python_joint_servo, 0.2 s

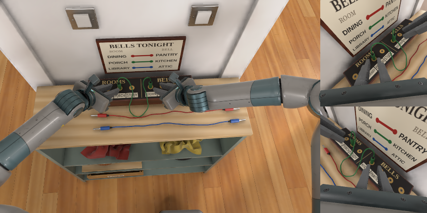R joints 114 7 -119 99 -119 38 74, 694 146 94, 56 43 -71, 65 -76 5, 24. L joints 106 68 -107 110 -95 42 10, 687 330 99, 59 -38 -71, -57 -82 -5, 24. Torso joints 629. Base. Camera 203 196 957, 43 -5 -90, -3 -100 4
right.servo_j([1.997, 0.118, -2.085, 1.735, -2.072, 0.662, 1.289])
right.gripper.move(0.024)
left.servo_j([1.846, 1.180, -1.865, 1.926, -1.663, 0.731, 0.182])
left.gripper.move(0.024)
torso.move(0.629)
base.move(0.000, 0.000, 0.000)

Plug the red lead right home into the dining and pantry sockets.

right.servo_j([2.111, 0.118, -2.145, 1.714, -1.661, 0.651, 0.884])
left.servo_j([1.930, 1.141, -1.872, 1.895, -1.552, 0.948, 0.027])
